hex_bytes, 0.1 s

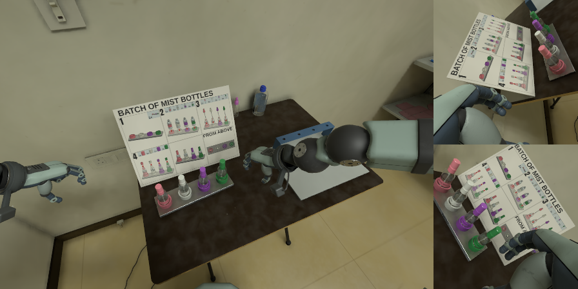R 116 472 312, -3 100 3, -63 -4 78, 49, tips 12 8 104, 20 70 106, 6 70 106, -8 34 55. L -381 451 247, 0 100 -1, -50 -1 -87, 49, tips 12 -8 104, 20 -70 105, 5 -70 105, -8 -34 55. Base. Head 0 48. Camera 662, 0 74 67, 100 0 0

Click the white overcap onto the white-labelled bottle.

70A7167CE8097FD7F56378008008008008008008008008008008008008047FF7FE80080080062A800800800800800800800800800800800800800800800800800
